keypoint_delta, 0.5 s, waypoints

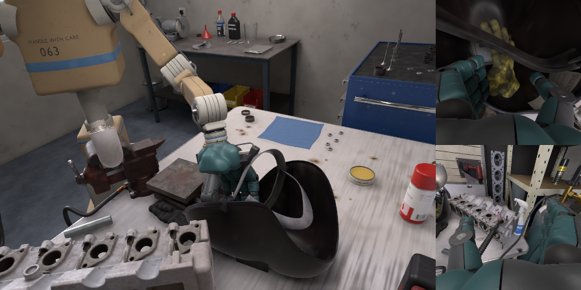R -756 318 509, 62 14 -78, -77 -7 -63, 156, tips 0 -96 181, 43 93 184, 14 93 184, -14 93 184, -43 93 184. L -16 539 547, 11 90 -42, -52 -31 -80, 100, tips 0 64 180, 43 -62 184, 14 -62 184, -14 -62 184, -43 -62 184. Camera 673, -5 53 85, 100 9 0

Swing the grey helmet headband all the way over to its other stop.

R500500500500500500500500500 L481454530491501499511498498t500501500i500500500m500500500r500499500l500500500
